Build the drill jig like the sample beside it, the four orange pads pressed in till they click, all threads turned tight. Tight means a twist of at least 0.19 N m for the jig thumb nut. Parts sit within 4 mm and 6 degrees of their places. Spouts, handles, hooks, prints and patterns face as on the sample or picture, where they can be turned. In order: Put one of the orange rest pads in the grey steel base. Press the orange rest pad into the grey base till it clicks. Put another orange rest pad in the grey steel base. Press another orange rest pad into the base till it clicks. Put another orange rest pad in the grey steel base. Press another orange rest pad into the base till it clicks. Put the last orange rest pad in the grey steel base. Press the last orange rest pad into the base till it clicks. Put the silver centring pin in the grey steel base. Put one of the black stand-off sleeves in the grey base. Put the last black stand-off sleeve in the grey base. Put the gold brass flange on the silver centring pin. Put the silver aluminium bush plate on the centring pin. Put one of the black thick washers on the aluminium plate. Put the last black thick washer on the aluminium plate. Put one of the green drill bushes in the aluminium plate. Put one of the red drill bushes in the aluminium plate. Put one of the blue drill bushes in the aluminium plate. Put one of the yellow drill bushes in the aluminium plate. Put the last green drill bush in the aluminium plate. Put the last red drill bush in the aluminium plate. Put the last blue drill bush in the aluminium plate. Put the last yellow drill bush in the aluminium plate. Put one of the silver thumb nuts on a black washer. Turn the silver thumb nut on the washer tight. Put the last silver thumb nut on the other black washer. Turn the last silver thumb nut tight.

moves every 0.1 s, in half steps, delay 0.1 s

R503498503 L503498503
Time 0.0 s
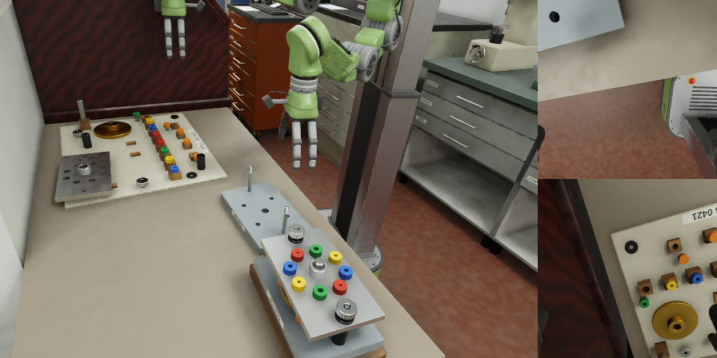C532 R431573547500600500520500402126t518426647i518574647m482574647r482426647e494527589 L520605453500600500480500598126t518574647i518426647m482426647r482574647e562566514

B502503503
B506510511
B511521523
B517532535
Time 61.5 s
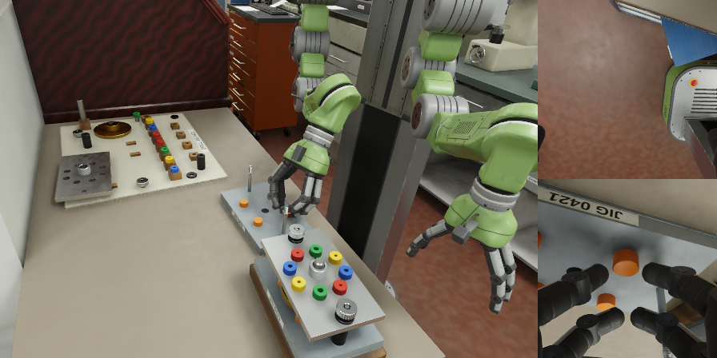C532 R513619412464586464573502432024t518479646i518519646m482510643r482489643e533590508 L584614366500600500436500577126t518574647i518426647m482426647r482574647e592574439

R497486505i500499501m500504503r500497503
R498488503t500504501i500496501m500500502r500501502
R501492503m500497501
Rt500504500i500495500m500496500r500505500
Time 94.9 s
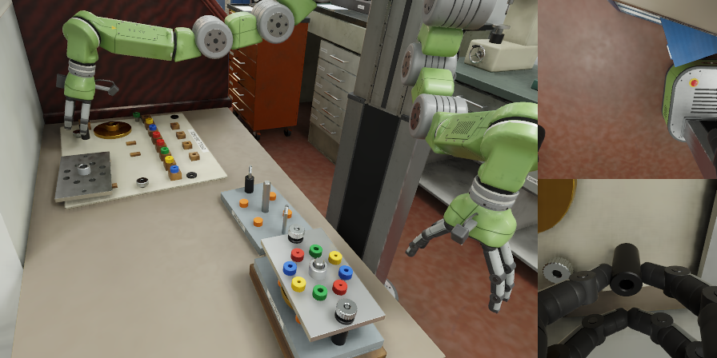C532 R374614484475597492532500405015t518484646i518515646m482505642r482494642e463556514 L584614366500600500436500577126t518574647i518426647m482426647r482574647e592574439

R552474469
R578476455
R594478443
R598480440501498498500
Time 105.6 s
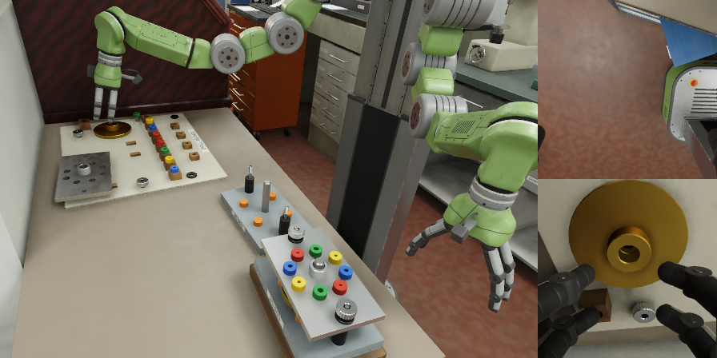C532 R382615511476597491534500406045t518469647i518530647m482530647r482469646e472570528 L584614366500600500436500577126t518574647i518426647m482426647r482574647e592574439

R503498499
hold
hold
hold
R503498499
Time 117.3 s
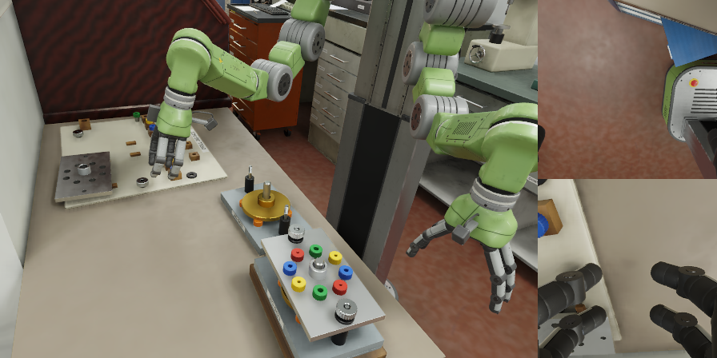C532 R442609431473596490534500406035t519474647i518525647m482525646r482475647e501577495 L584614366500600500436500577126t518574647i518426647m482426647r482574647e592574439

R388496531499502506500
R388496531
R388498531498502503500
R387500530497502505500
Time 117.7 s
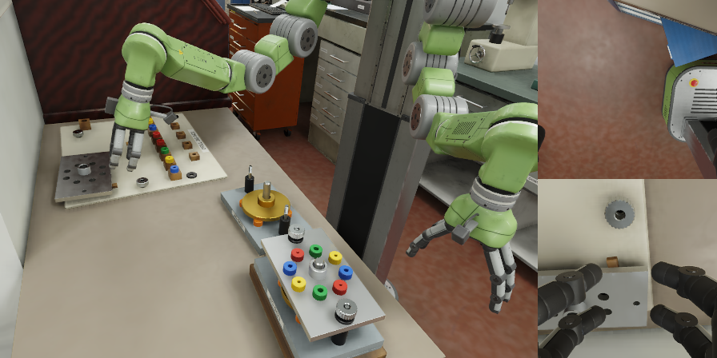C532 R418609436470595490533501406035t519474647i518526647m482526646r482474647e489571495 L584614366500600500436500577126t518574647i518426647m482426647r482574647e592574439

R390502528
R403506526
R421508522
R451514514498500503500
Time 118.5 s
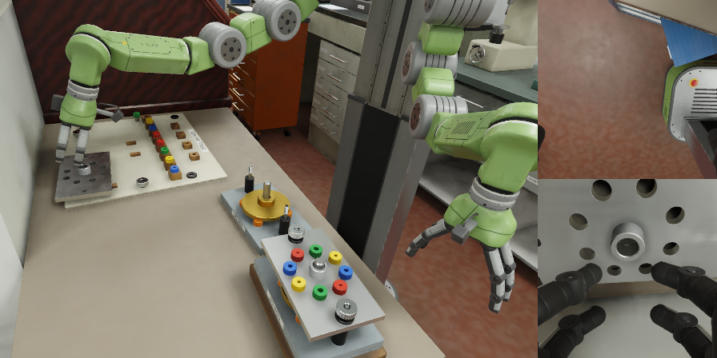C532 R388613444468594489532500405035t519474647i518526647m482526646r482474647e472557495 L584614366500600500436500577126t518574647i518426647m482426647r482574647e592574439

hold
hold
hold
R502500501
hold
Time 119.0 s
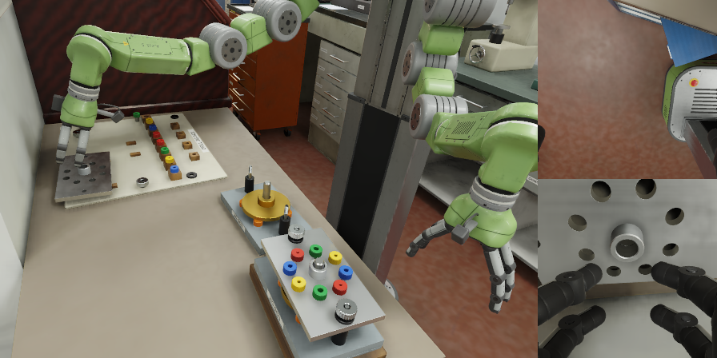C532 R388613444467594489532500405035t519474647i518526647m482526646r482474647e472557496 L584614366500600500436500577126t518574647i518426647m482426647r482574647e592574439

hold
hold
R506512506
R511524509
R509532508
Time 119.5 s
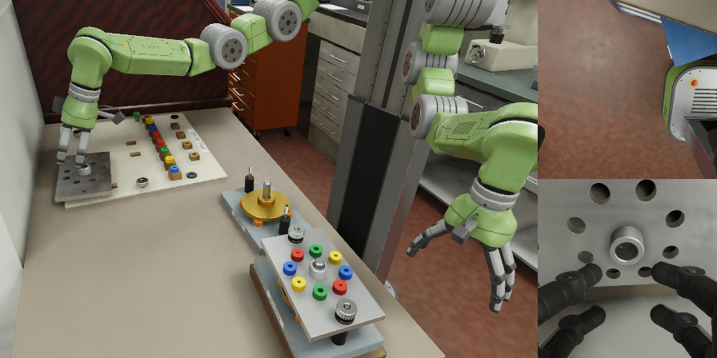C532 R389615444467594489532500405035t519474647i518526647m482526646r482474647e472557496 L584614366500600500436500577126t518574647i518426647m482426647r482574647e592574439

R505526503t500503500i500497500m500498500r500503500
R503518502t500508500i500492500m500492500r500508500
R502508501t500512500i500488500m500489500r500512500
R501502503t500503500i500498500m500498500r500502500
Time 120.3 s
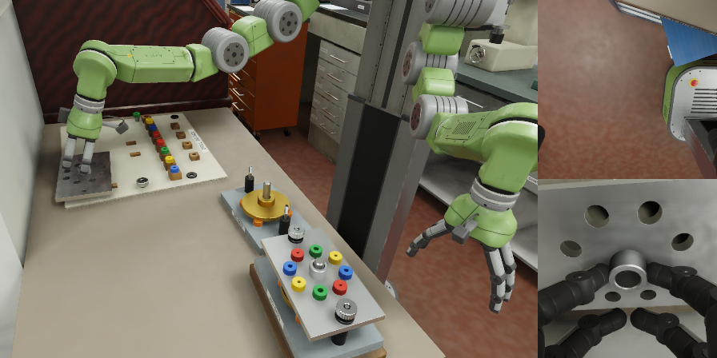C532 R390620444467594489532500405021t519482646i518519646m482506640r482495641e473560496 L584614366500600500436500577126t518574647i518426647m482426647r482574647e592574439

Rt500533482i500454471m500471482r500529481
Rt500532482m500472482
R502494501500500500500
R502484501
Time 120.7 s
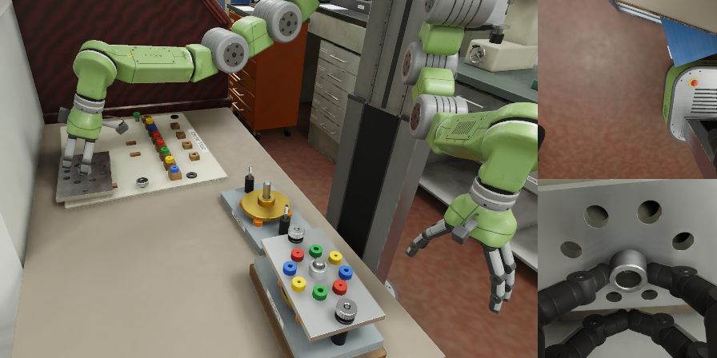C532 R390620444467594489532500405020t519483645i518519646m482505641r482496641e473560496 L584614366500600500436500577126t518574647i518426647m482426647r482574647e592574439

R502470501
R501458503
R503460504
R505470503
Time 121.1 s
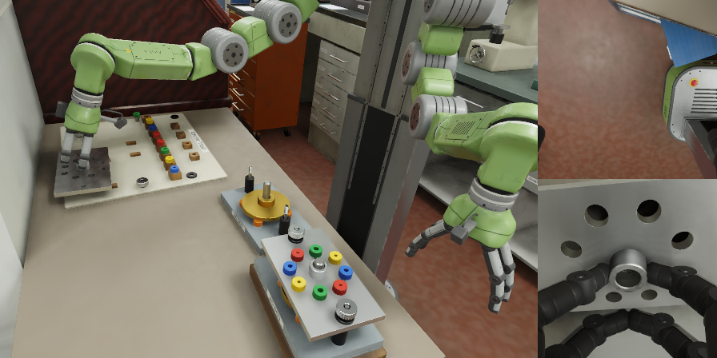C532 R389616444467594489532500405020t519483645i518519646m482505641r482496641e473560496 L584614366500600500436500577126t518574647i518426647m482426647r482574647e592574439

R503480502
hold
hold
R513484501
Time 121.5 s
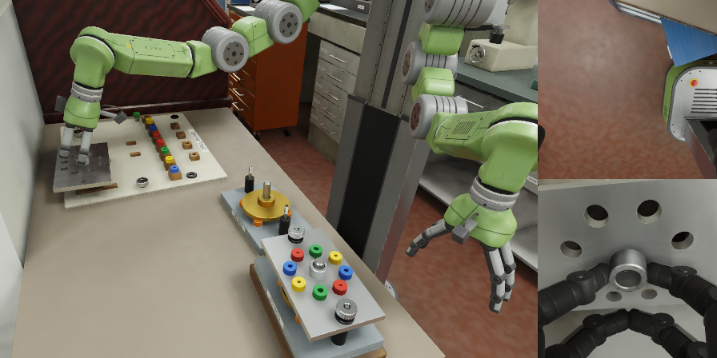C532 R390614444467594489532500405020t519483645i518519646m482505641r482496641e473559496 L584614366500600500436500577126t518574647i518426647m482426647r482574647e592574439

R530474496
R562466487
R591466480
R610468477501498498500
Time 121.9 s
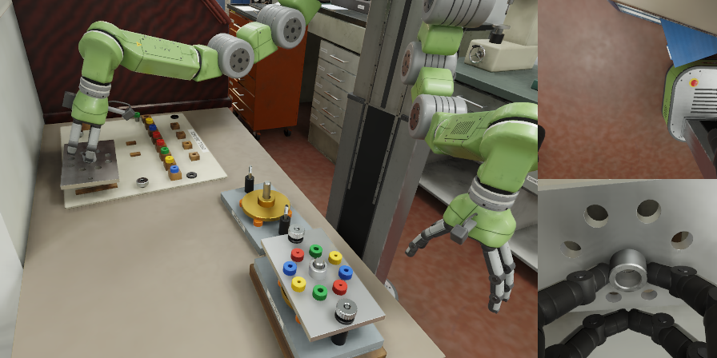C532 R398609442467594489532500405020t519483645i518519646m482505641r482496641e477563496 L584614366500600500436500577126t518574647i518426647m482426647r482574647e592574439

R613472474501496498500
R616476474501496498500
R616478474501496498500
R615478475
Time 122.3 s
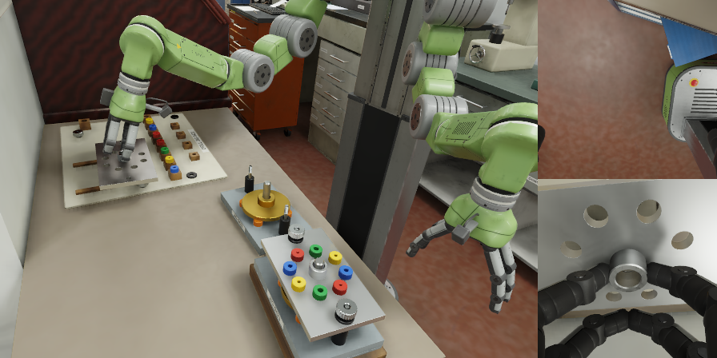C532 R418605437467594488534500406020t519483645i518519646m482505641r482496641e490572496 L584614366500600500436500577126t518574647i518426647m482426647r482574647e592574439

R613478474501498498500
R613478474501498498500
R616478474501496498500
R616478474
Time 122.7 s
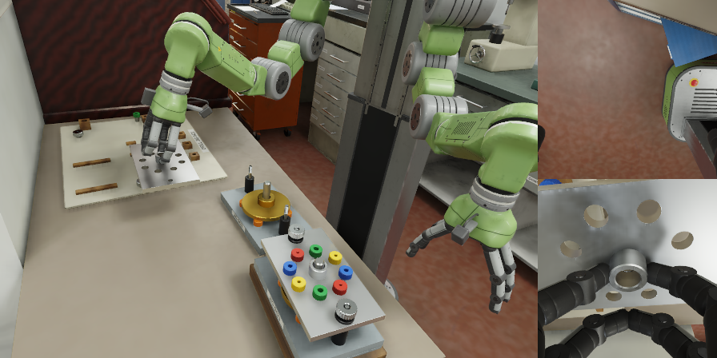C532 R443601431467594488536500407020t519483645i518519646m482505641r482496641e502576496 L584614366500600500436500577126t518574647i518426647m482426647r482574647e592574439

R615478475499496497500
R615478475
R613480474501496498500
R613480474
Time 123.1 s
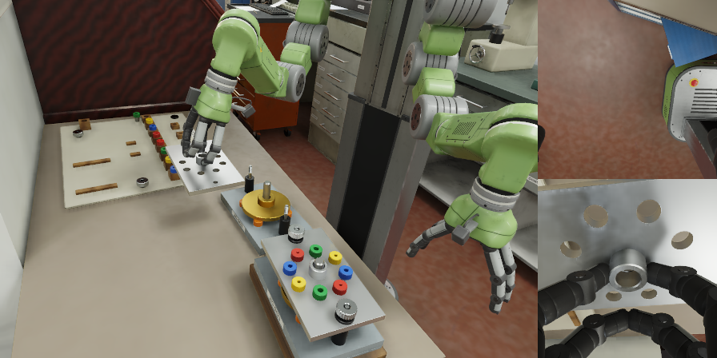C532 R467597425468594486538500408020t519483645i518519646m482505641r482496641e512577495 L584614366500600500436500577126t518574647i518426647m482426647r482574647e592574439

R613480474501496498500e544482491 Le499502497
R612482476
R604486478
R582496484501498498500
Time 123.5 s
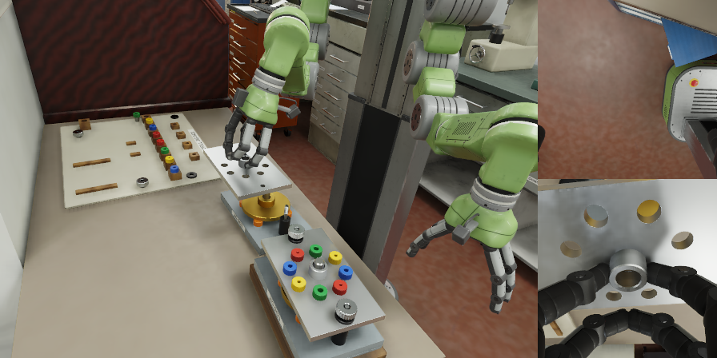C532 R490594419468594486540500408020t519483645i518519646m482505641r482496641e522575494 L584614366500600500436500577126t518574647i518426647m482426647r482574647e592574439

R554504489i501454470
R527512497
R509514500
R501506503
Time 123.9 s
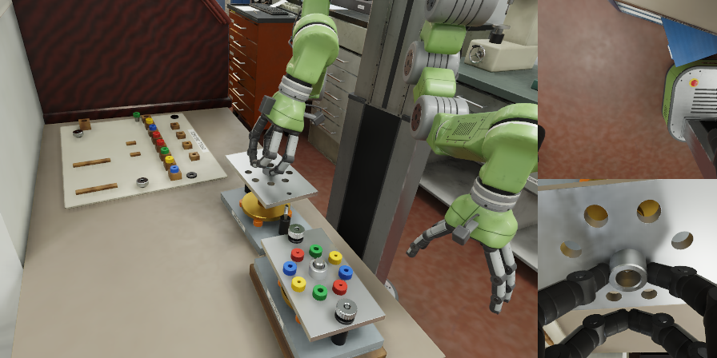C532 R500597417468594486541501409020t519483645i518519646m482505641r482496641e527575492 L584614366500600500436500577126t518574647i518426647m482426647r482574647e592574439

hold
Ri501454470
Ri501454470
Ri501454470
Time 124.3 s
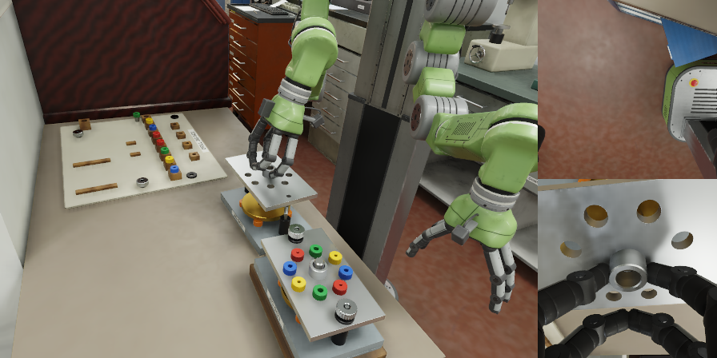C532 R500597417469594486541500409020t519483645i518519646m482505641r482496641e527576493 L584614366500600500436500577126t518574647i518426647m482426647r482574647e592574439

R500496504i501454470
R500498504i501454470
R500504504i502454470
R501506503i502454470
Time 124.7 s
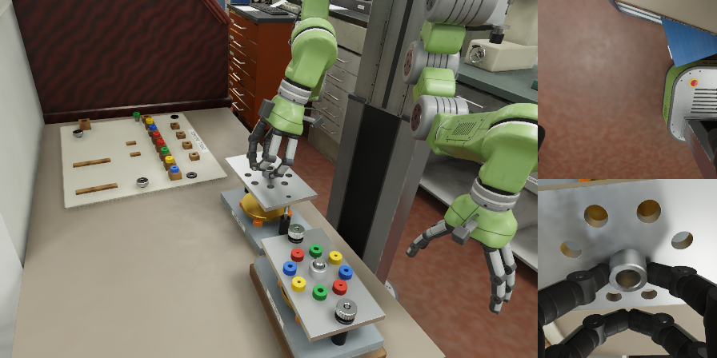C532 R499598417469594486541500409020t519483645i518519646m482505641r482496641e527576493 L584614366500600500436500577126t518574647i518426647m482426647r482574647e592574439

R501506503i502454470
R501502503i502454470
R501502503i502454470
R502502505i502454470
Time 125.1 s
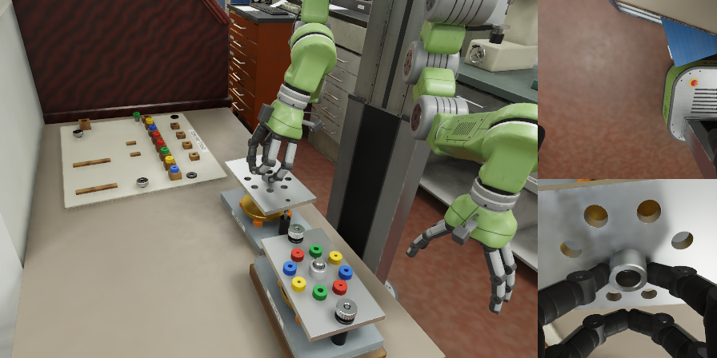C532 R499600417469594486541500409020t519483645i518519646m482505641r482496641e527577493 L584614366500600500436500577126t518574647i518426647m482426647r482574647e592574439

R502502505i502454470
R503502504t499532483i502454470
R501502503i502454470
R501500503i502454470
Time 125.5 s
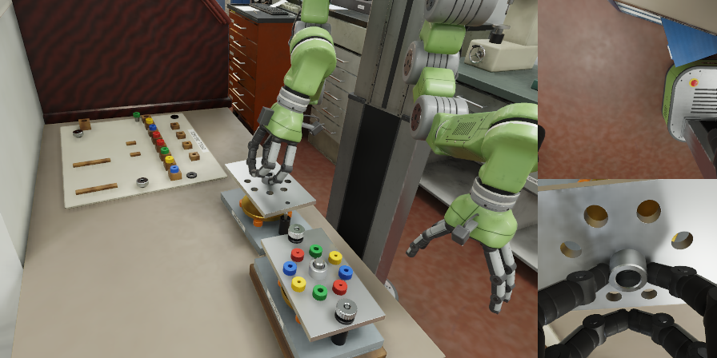C532 R499602417469594486541500409020t519483646i518519646m482505641r482496641e527578494 L584614366500600500436500577126t518574647i518426647m482426647r482574647e592574439

Ri502454470
Rt500532482i502454470
Ri502454470
Ri502454470
Ri502454470
Ri502454470
Ri502454470
R500494504i502454470
Ri502454470
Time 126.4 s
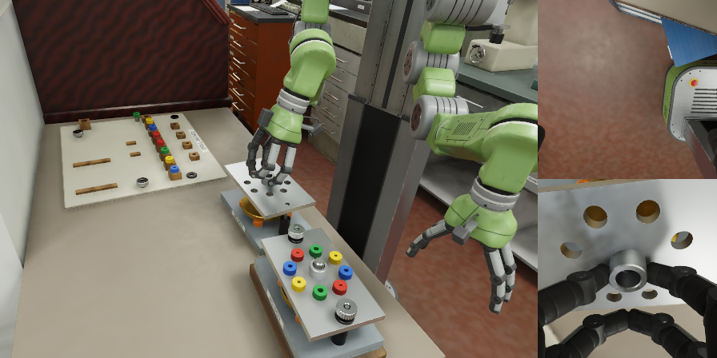C532 R499602417469594486541500409020t518483646i518519646m482505641r482496641e527579494 L584614366500600500436500577126t518574647i518426647m482426647r482574647e592574439

Ri502454470
Ri502454470
R503496504i502454470
R503504504i502454470
R503512504i502454470
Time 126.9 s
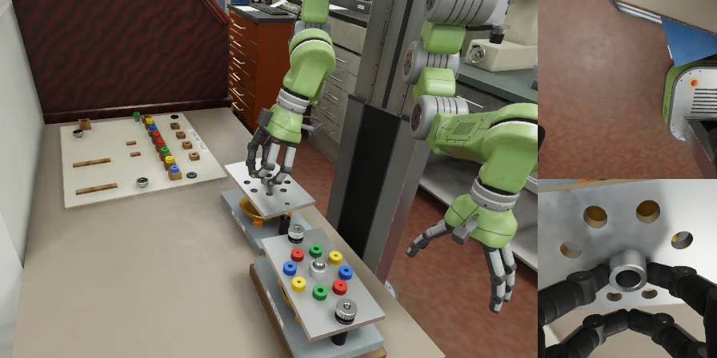C532 R499602417469594486541500409020t518483646i518519646m482505641r482496641e527579494 L584614366500600500436500577126t518574647i518426647m482426647r482574647e592574439

R501518503i502454470
R501520503i502454470
R500516504i502454470
R502516505i502454470
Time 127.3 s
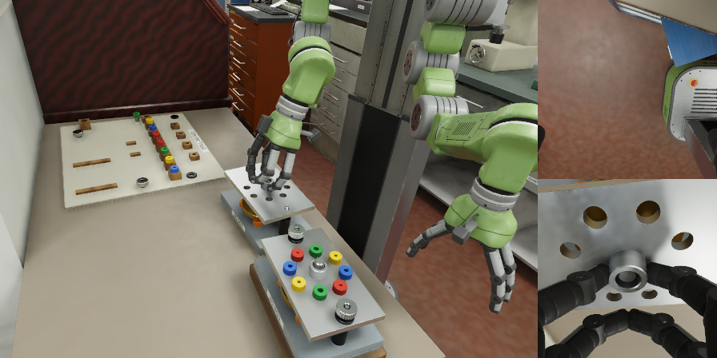C532 R499606417469594486541500409020t518483646i518519646m482505641r482496641e527581495 L584614366500600500436500577126t518574647i518426647m482426647r482574647e592574439

Ri502455471
Ri502454470
Ri502454470
Ri502454470
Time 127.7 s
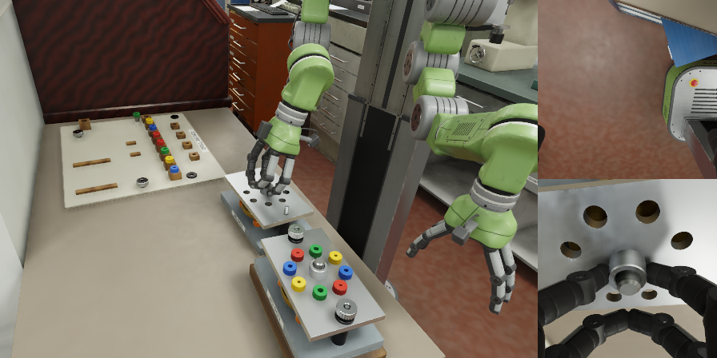C532 R499609417469594486541500409020t519482646i518519646m482505641r482496641e527582496 L584614366500600500436500577126t518574647i518426647m482426647r482574647e592574439

R501498503t500525488i501463480m500478486r500523486
Rt500509497i501486495m500492496r500508496
R501496503t500499500i500500501m500500501r500500501
Rt500499500i500501500m500501500r500499500
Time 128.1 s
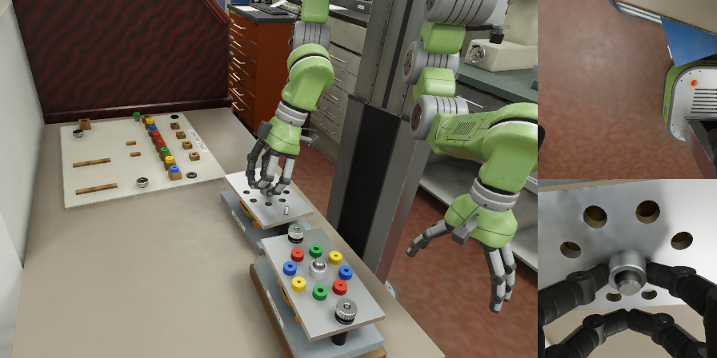C532 R499609417469594486541500409021t519482646i518519646m482505641r482495641e527582496 L584614366500600500436500577126t518574647i518426647m482426647r482574647e592574439

R501496503t500499500i500501500m500501500r500499500
Rt500499499i500502499m500501499r500498499
R500496504t500495500i500505500m500508501r500493501
Rt500494500i500505500m500512503r500487503
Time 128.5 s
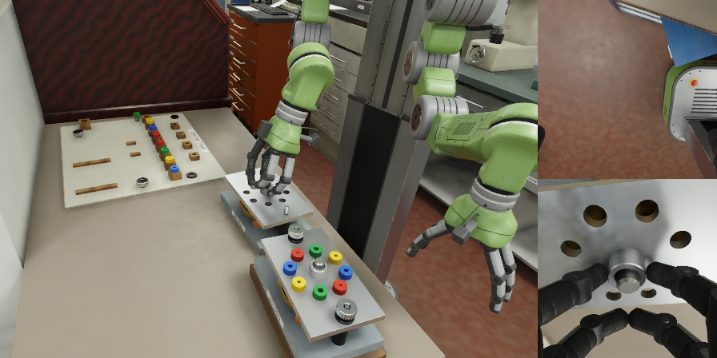C532 R499608417469594486541500409026t519479646i518522647m482508642r482493642e527581495 L584614366500600500436500577126t518574647i518426647m482426647r482574647e592574439

R501496503m500514504r500486504
R501484503t500499500i500501500m500511503r500488503
R501470503m500507502
R501466503r500496501
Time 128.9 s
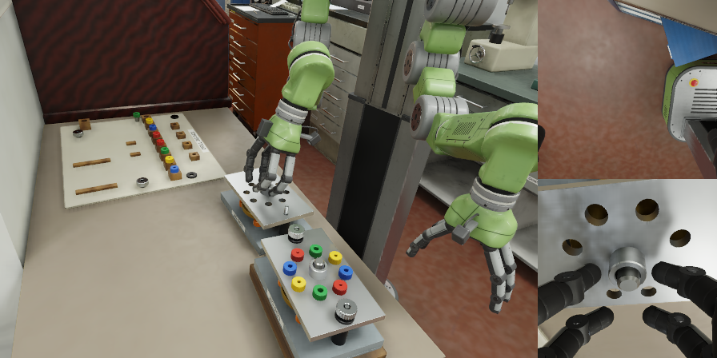C532 R499607417469594486541500409036t519474646i518526647m482521645r482479645e527581495 L584614366500600500436500577126t518574647i518426647m482426647r482574647e592574439

R501472503m500502501r500497501
R501482503m500502501
hold
hold
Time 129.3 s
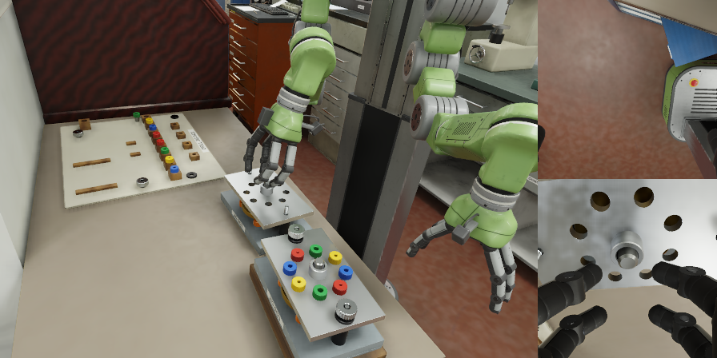C532 R499601417469594486541500409035t519475646i518526647m482524646r482475646e527578494 L584614366500600500436500577126t518574647i518426647m482426647r482574647e592574439

hold
Rt500498501i500502501m500503501r500497501
Rt500486504i500513503m500514503r500486503
Rt500469505i500531504m500531504r500469504
Rt500461501i500541500m500542500r500459500
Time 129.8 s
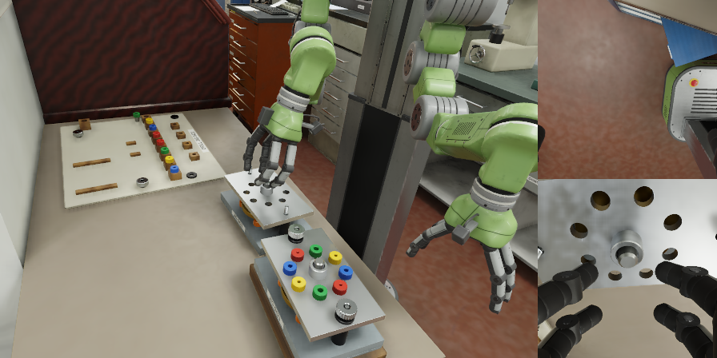C532 R499601417469594486541500409049t519467649i518532649m482532649r482468649e527578494 L584614366500600500436500577126t518574647i518426647m482426647r482574647e592574439

Rt500467497i500537497m500536497r500464497
Rt500478495
Ri500510497r500490497
hold
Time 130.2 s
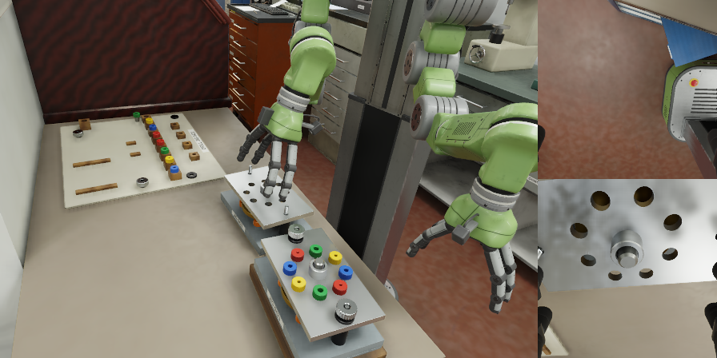C532 R499601417469594486541500409126t519428647i518573647m482572648r482428647e527578494 L584614366500600500436500577126t518574647i518426647m482426647r482574647e592574439

hold
Rt500501500
R497490505t500510500i500495500m500495500r500506500
R495476509t500513500i500489500m500490499r500511500
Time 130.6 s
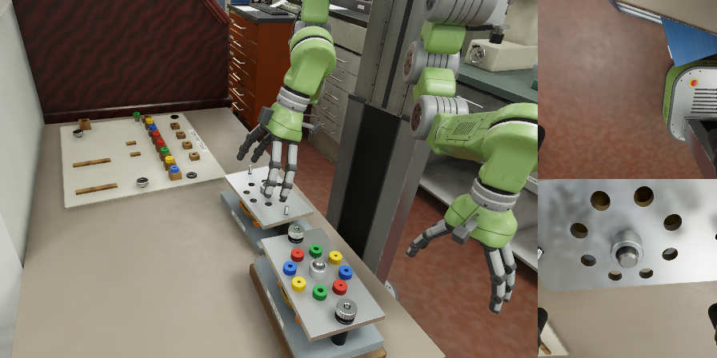C532 R499601417469594486541500409126t519426647i518574647m482573647r482426647e527578494 L584614366500600500436500577126t518574647i518426647m482426647r482574647e592574439

R482470524t500512500i500488500m500489500r500512500
R461476549501500498500t500508500i500489500m500490500r500511500
R443490573502500497500t500506500i500489500m500489500r500511500
R433504586503500495500t500505500i500489500m500489500r500511500
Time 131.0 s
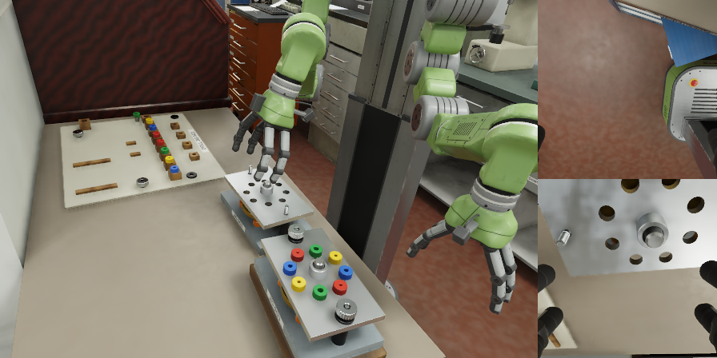C532 R494597423470594486541500409103t519440647i518560647m482561647r482441647e525577496 L584614366500600501436500577126t518574647i518426647m482426647r482574647e592574439

R430512591t500505500i500489500m500490500r500511500
R430516591502500497500t500506499i500489499m500489499r500511498
R432518592502500497500t500507500i500489495m500489496r500512494
R434516593502500497500t500508500i500488490m500489492r500512489
